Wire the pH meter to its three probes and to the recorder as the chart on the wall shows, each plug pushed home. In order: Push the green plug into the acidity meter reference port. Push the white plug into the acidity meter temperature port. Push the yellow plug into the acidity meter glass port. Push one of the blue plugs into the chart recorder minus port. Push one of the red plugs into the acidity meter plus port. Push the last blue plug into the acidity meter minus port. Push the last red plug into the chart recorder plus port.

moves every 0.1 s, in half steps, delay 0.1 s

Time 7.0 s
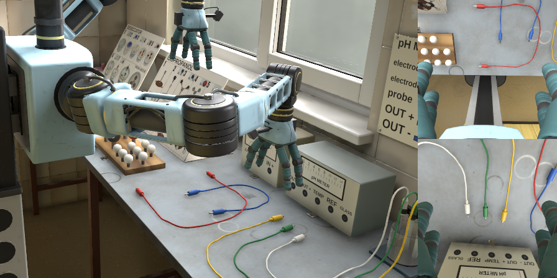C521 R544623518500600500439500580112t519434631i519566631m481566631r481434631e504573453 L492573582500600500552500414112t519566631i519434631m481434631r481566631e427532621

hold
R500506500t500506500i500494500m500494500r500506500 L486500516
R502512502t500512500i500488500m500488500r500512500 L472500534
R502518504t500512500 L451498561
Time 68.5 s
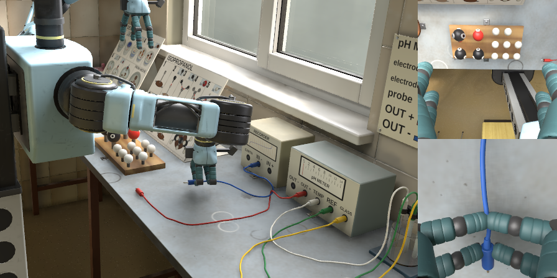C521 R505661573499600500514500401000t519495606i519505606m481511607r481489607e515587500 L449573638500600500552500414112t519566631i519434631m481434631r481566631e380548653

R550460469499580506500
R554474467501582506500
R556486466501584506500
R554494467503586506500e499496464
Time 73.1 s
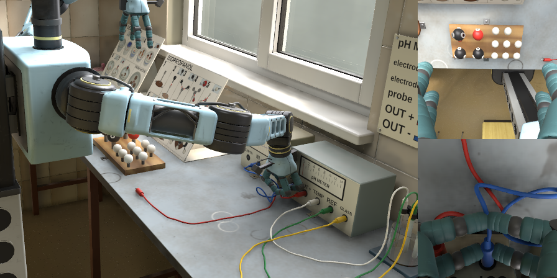C521 R560661567517598511448500585000t519495606i519505606m481511607r481489607e515590496 L448573638500600500552500414112t519566631i519434631m481434631r481566631e380548653

R498498498
R496498497
R496498497
hold
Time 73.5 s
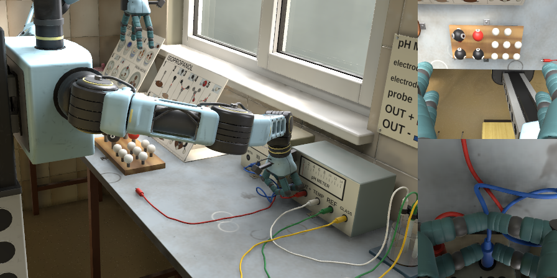C521 R560661566517598511448500585000t519495606i519505606m481511607r481489607e515590495 L449573638500600500552500414112t519566631i519434631m481434631r481566631e380548653

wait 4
R496498497
hold
hold
hold
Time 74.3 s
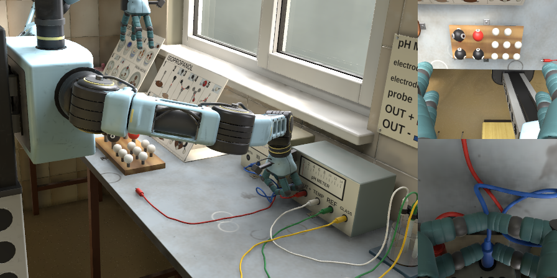C521 R560661566516598510448500585000t519495606i519505606m481511607r481489607e515590495 L449573638500600500552500414112t519566631i519434631m481434631r481566631e380548653

Rt500510491i500484484m500481483r500519483
Rt500501497i500495494m500491492r500509492
Rt500489502i500510501m500504500r500496500
Rt500485503i500515503m500509502r500491502
Rt500484503i500517503m500510501r500490501
Rt500487502m500508501r500492501
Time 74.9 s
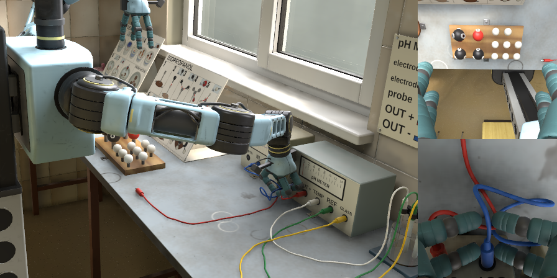C521 R559661566516598510448500585013t519485608i519514608m481516608r481484608e515590495 L449573638500600500552500414112t519566631i519434631m481434631r481566631e380548653

Rt500491501i500504501m500503501r500497501
hold
R495492495m500499500r500501500
R489476491t500499501i500499500
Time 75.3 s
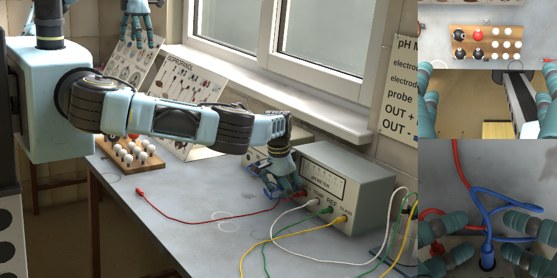C521 R559661566517598510448500585030t519475609i519521609m481521609r481479609e515590494 L449573638500600500552500414112t519566631i519434631m481434631r481566631e380548653

R472456485500496500500t500500501
R447440483500490500500t500501500
R421440480498478502500t500504500
R395450481497464504500t500504499
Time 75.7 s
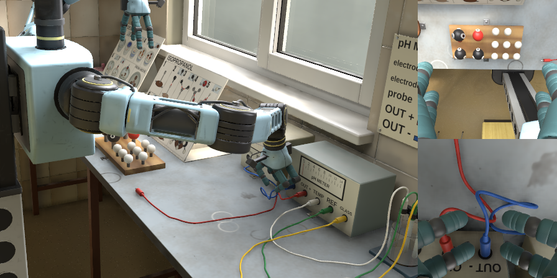C521 R554654564517598511445500584029t519475610i519521609m481521609r481479609e515587490 L449573638500600500552500414112t519566631i519434631m481434631r481566631e380548653

R379466485495454507500e496480452
R371482488495446507500e495486464
R370494491495442507500t500501500e497490476
R372500492493438507500
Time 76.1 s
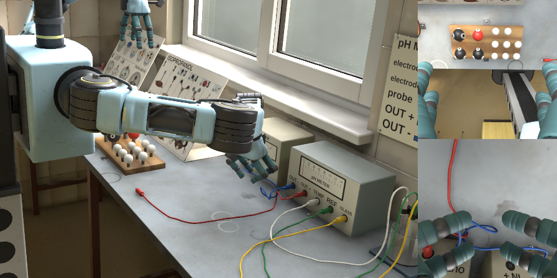C521 R535649562512599512426501567026t519479609i519521609m481520609r481479609e515583481 L449573638500600500552500414112t519566631i519434631m481434631r481566631e380548653

R374502494493436507500
R376500494493434507500
R378500494491434505500
R380500495490432503500
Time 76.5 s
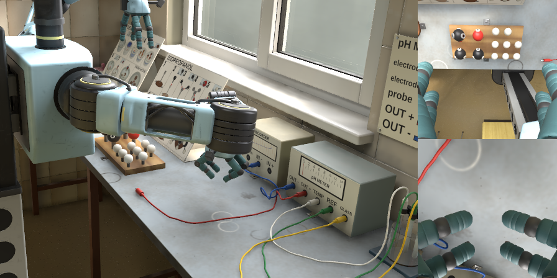C521 R514649561505599511407501536025t519479609i519521609m481520609r481479609e515583479 L449573638500600500552500414112t519566631i519434631m481434631r481566631e380548653

R381500497490432503500
R379502498492434503500
R377502498492436503500e504498550
R377500498492438501500
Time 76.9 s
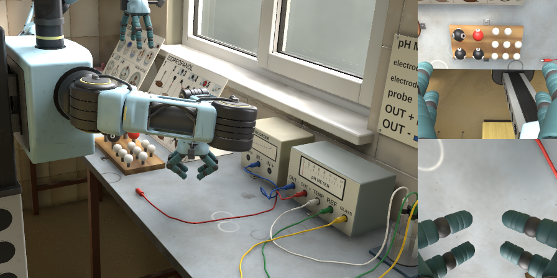C521 R494649560501600507400501498025t519479609i519521609m481520609r481479609e515583483 L449573638500600500552500414112t519566631i519434631m481434631r481566631e380548653

R377504500492440499500
R375514500494444499500
R387530501494450499500
R409550500496460501500
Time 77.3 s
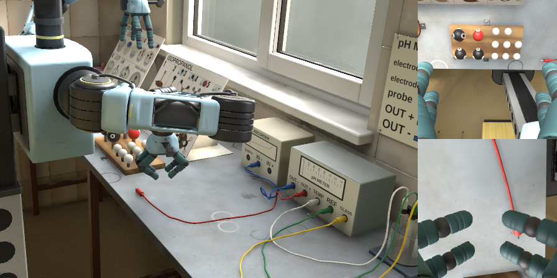C521 R474651560500600502406501465025t519479609i519521609m481520609r481479609e516584494 L449573638500600500552500414112t519566631i519434631m481434631r481566631e380548653

R437560500498472500500
R466558498
R486542498
hold
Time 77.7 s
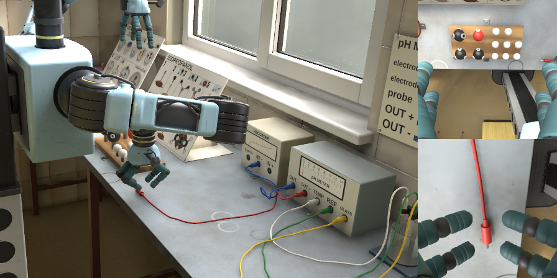C521 R464660560500600500413500451025t519479609i519521609m481520609r481479609e514589504 L449573638500600500552500414112t519566631i519434631m481434631r481566631e380548653

hold
R500502498
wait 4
R502500498
hold
hold
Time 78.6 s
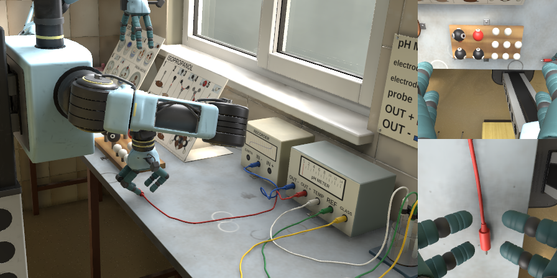C521 R464662560500600501413500451025t519479609i519521609m481520609r481479609e513591504 L449573638500600500552500414112t519566631i519434631m481434631r481566631e380548653

hold
R502514502498496500500
R503530506498492500500
R503540506498490500500
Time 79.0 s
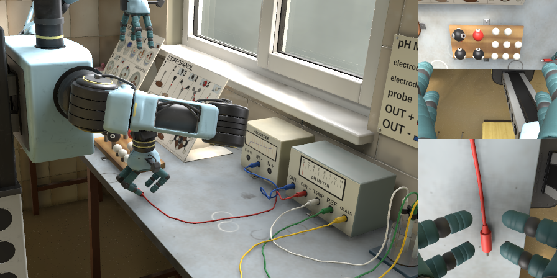C521 R464663561500600500414500450025t519479609i519521609m481520609r481479609e513591504 L449573638500600500552500414112t519566631i519434631m481434631r481566631e380548653

R501538504
R500526500
R500514498
hold
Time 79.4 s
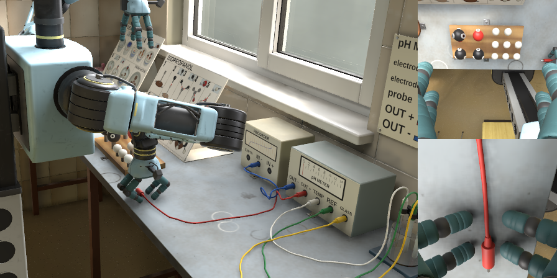C521 R465669562500600500416500446025t519480609i519521609m481520609r481480609e512594506 L449573638500600500552500414112t519566631i519434631m481434631r481566631e380548653

hold
hold
Rt500505500i500495500m500495500r500504500
hold
Rr500504501
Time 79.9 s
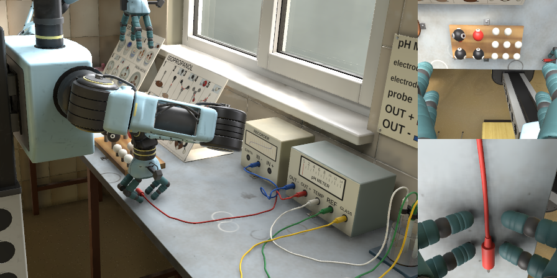C521 R465669562500600500416500446020t519482608i519519609m481518608r481481608e512594506 L449573638500600500552500414112t519566631i519434631m481434631r481566631e380548653

Rt500504501i500496501m500496501r500504501
Rt500504501i500496501m500496501r500504501
Rt500504501i500496501m500496501r500504501
Rt500504501i500496501m500500501r500502501
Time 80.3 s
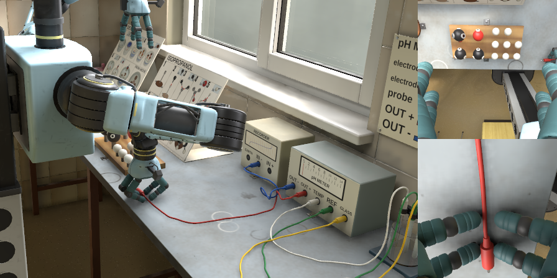C521 R465669562500600500416500446009t519488609i519513609m481513609r481486608e512594506 L449573638500600500552500414112t519566631i519434631m481434631r481566631e380548653

Rt500505500i500495500r500499500
Rt500505500i500495500
Rt500505500i500495500
Rt500505501i500496501r500499501
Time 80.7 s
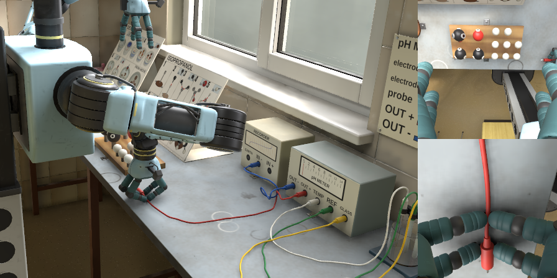C521 R465669562500600500416500446000t519493609i519508609m481513608r481486608e512594506 L449573638500600500552500414112t519566631i519434631m481434631r481566631e380548653

Ri500495501
Rt500503498i500495497m500496498r500504498
Rt500509492i500486488m500485489r500515490
Rt500514486i500479478m500478480r500522481
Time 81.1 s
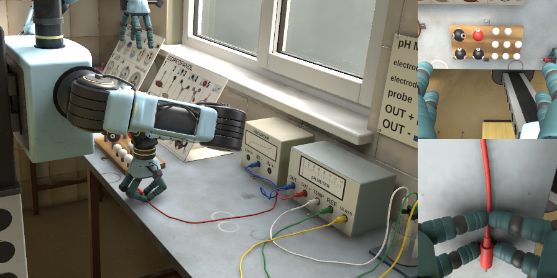C521 R465669562500600499416500446000t519494610i519508609m481513609r481486608e512594506 L448573638500600500552500414112t519566631i519434631m481434631r481566631e380548653

Rt500515485i500478476m500478478r500522479
R500500498m500479480
R500484498i500479478e502486502
R502464498
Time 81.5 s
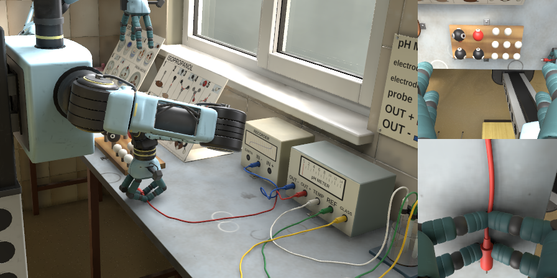C521 R465669562500600500416500446000t519495608i519506608m481511607r481488607e512594506 L449573638500600500552500414112t519566631i519434631m481434631r481566631e380548653

R510436501502510500500
R525422503502524502500
R549428508504536501500
R572444513504546501500
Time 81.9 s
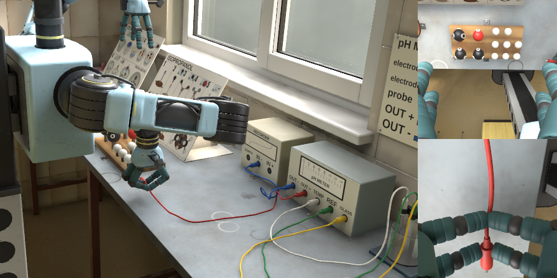C521 R467659562499600501412500453000t519495608i519506608m481511607r481488607e514589504 L449573638500600500552500414112t519566631i519434631m481434631r481566631e380548653

R587466517506552501500
R593482520506556501500
R595494520506558501500
R593500520508560501500
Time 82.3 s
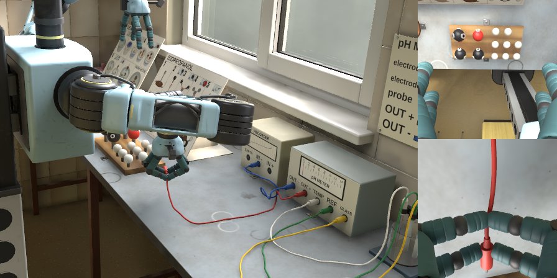C521 R481654565499600504402500481000t519495608i519506608m481511607r481488607e515586496 L449573638500600500552500414112t519566631i519434631m481434631r481566631e380548653

R593502520508562499500e501496478
R592502522508562497500
R592500524508562497500
R590500525508562497500
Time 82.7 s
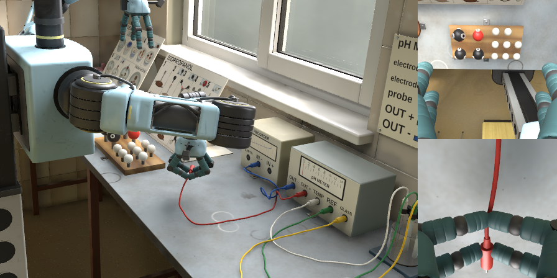C521 R497654569501600508401500517000t519495608i519506608m481511607r481488607e515586492 L449573638500600500552500414112t519566631i519434631m481434631r481566631e380548653

R590500525507562495500
R592500526507562495500
R592502528507562493500
R595504530507560493500
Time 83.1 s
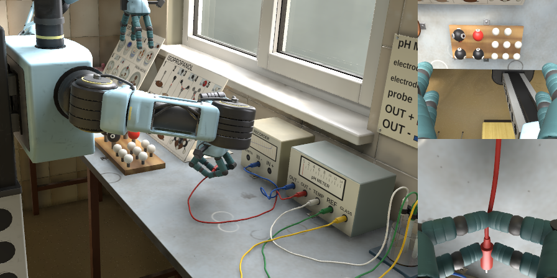C521 R513654574506599511414500550000t519495608i519506608m481511607r481488607e515586493 L449573638500600500552500414112t519566631i519434631m481434631r481566631e380548653

R597512532505558493500
R595520536505554493500
R590530539505548493500
R580534540505540493500
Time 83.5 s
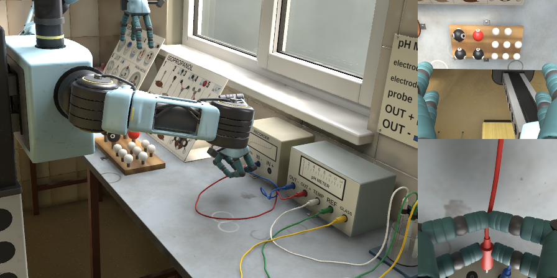C521 R529656580512599510435500576000t519495608i519506608m481511607r481488607e515588498 L449573638500600500552500414112t519566631i519434631m481434631r481566631e380548653

R561534534503528496500
R544528525
R524518515502506498500
hold
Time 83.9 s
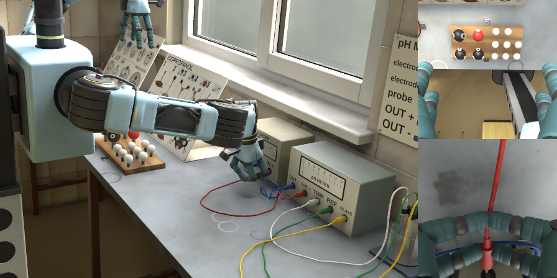C521 R540662586515598509448500585000t519495608i519506608m481511607r481488607e513591507 L449573638500600500552500414112t519566631i519434631m481434631r481566631e380548653

hold
hold
hold
R502496504
R507496507
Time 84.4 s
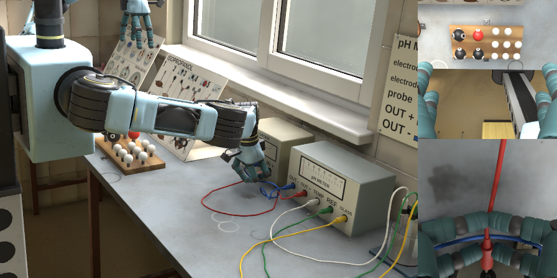C521 R540663586516598510448500585000t519495608i519506608m481511607r481488607e512592508 L449573638500600500552500414112t519566631i519434631m481434631r481566631e380548653

R511496509
R511498507
R511500505
R509502505
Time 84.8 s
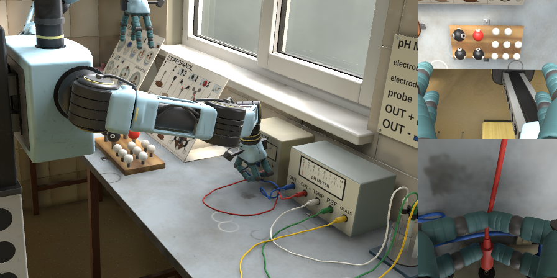C521 R542662588516598510448500585000t519495608i519506608m481511607r481488607e512592510 L449573638500600500552500414112t519566631i519434631m481434631r481566631e380548653

R509500505
R509496505
R508492503
R510490503
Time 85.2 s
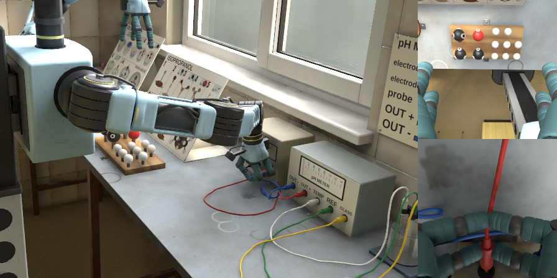C521 R544662589516598510448500585000t519495608i519506608m481510607r481488607e511592512 L449573638500600500552500414112t519566631i519434631m481434631r481566631e380548653

R515490506
R519492510
R520496512r500520480
R522496511
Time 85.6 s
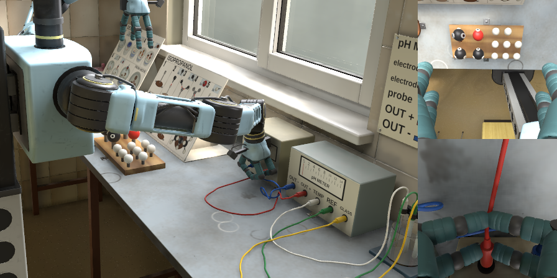C521 R545661590516598510448500585000t519495608i519506608m481511608r481488607e510592514 L448573638500600500552500414112t519566631i519434631m481434631r481566631e380548653

R521496509
hold
R508498503
R504498499
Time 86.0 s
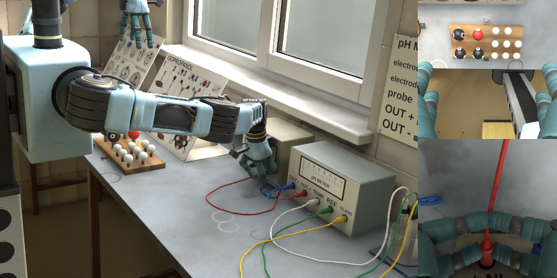C521 R546661590516598510448500585000t519495608i519506608m481510608r481488607e510592516 L448573638500600500552500414112t519566631i519434631m481434631r481566631e380548653

R499498496
R496498497
R496498497
hold
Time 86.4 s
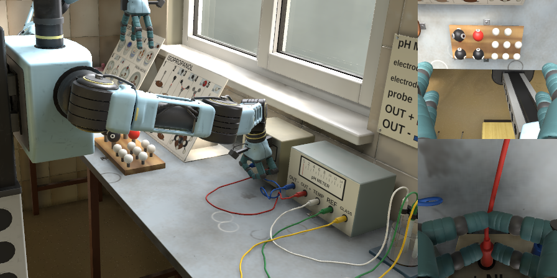C521 R546661590516598510448500585000t519495608i519506608m481510608r481488607e510592514 L449573639500600500552500414112t519566631i519434631m481434631r481566631e380548653

hold
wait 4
R496496497
hold
hold
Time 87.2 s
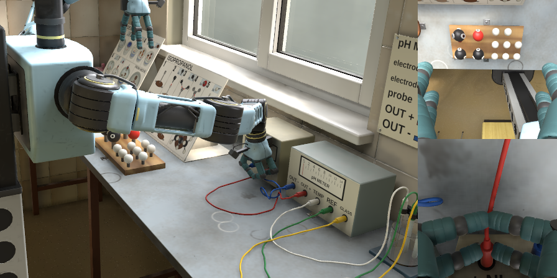C521 R546661590516598510448500585000t519495608i519506608m481511608r481488607e510592514 L449573638500600500552500414112t519566631i519434631m481434631r481566631e380548653

Rm500479479
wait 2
Rt500511488i500482481m500482482r500518483
Rt500499497i500495493m500493493r500507494
Rt500485502i500513501m500509501r500492502
Rt500481503i500520503m500516503r500486503
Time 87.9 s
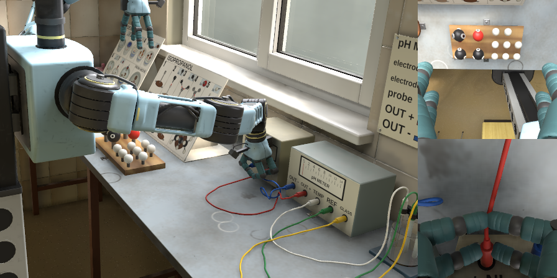C521 R546661590515598509448500585000t519494607i519506607m481511608r481487608e510592514 L449573638500600500552500414112t519566631i519434631m481434631r481566631e380548653

Rt500478504i500523504m500517503r500485503
R500500498t500489502i500519503m500511502
Ri500514502m500504501r500496501
hold
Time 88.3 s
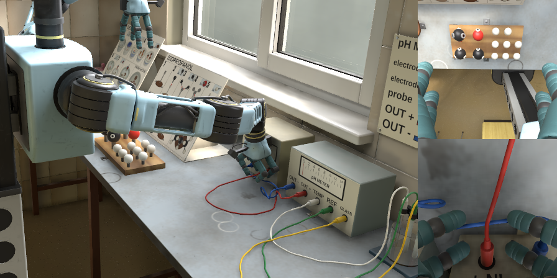C521 R545661590516598510448500585036t519473611i519526610m481526611r481474611e511592514 L449573638500600500552500414112t519566631i519434631m481434631r481566631e380548653

R494490497i500509501
R487472490
R471446482498500502500
R454420472497500504500i500508500e517458459
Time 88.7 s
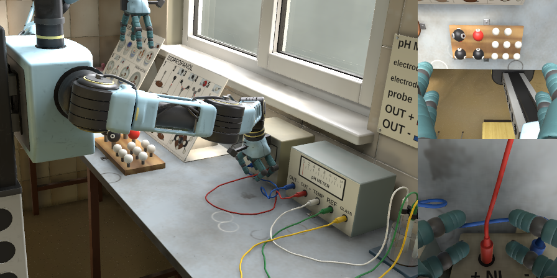C521 R544659589516598510448500585038t519473611i519527611m481527611r481473611e511591513 L449573638500600500552500414112t519566631i519434631m481434631r481566631e380548653

R434398460493500511500i500502500e518448453
R417386448490500515500i500500499e516446454
R408388441486500520500i500499499e512450454
R408398441486500520500
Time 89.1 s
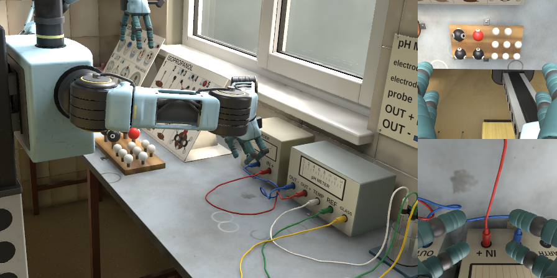C521 R533642583511599507448500585037t519473611i519527611m481527611r481473611e514584505 L449573638500600500552500414112t519566631i519434631m481434631r481566631e380548653

R421418450488500518500
R439438462492500513500
R460460475
R478478485
